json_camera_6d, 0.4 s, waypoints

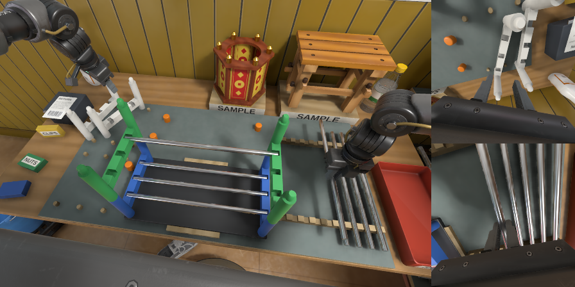R 377 105 673, 0 58 81, 99 11 -8, 13. L -393 -212 765, 1 33 94, -82 -54 20, 43. Base. Head 9 54. Camera 715, 0 -58 -81
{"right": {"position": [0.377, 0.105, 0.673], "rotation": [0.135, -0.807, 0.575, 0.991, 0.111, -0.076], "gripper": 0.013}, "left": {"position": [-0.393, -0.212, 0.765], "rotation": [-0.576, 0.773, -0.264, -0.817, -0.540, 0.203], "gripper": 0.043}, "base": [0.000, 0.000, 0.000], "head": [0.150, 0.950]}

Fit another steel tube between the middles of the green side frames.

{"right": {"position": [0.376, 0.008, 0.536], "rotation": [0.134, -0.805, 0.579, 0.991, 0.109, -0.078], "gripper": 0.000}, "left": {"position": [-0.393, -0.211, 0.765], "rotation": [-0.576, 0.773, -0.264, -0.817, -0.539, 0.203], "gripper": 0.043}, "base": [0.000, 0.000, 0.000], "head": [0.149, 0.950]}
